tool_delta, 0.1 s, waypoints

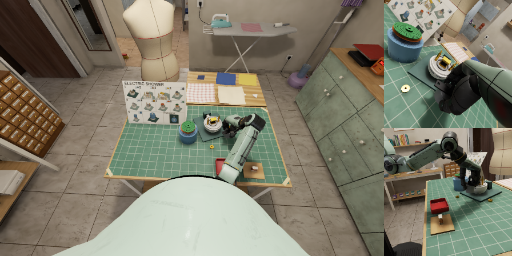R 228 777 526, 0 100 -1, -32 1 95, 44, tips 19 23 149, 31 86 150, 8 87 150, -13 51 68. Camera 1750, 0 81 58, 100 0 0

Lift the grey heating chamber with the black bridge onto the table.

R495490568500500499486t502513498i499494499m500494498r500500500
